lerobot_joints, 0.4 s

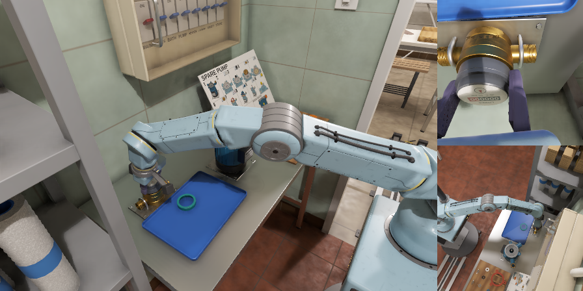R joints -30 67 -14 43 -7 68 -10, 739 313 75, 22 4 -97, -21 98 -1, 57. Torso joints 501. Camera 225 606 625, 50 -64 -59, -80 -60 -3
{"j1.pos": -30.4, "j2.pos": 67.3, "j3.pos": -14.5, "j4.pos": 43.2, "j5.pos": -7.3, "j6.pos": 68.1, "j7.pos": -9.9, "grip.pos": 79, "t1.pos": 500.6}

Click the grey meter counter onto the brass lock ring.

{"j1.pos": -30.4, "j2.pos": 67.4, "j3.pos": -14.5, "j4.pos": 43.1, "j5.pos": -7.3, "j6.pos": 68.1, "j7.pos": -9.9, "grip.pos": 100, "t1.pos": 500.7}
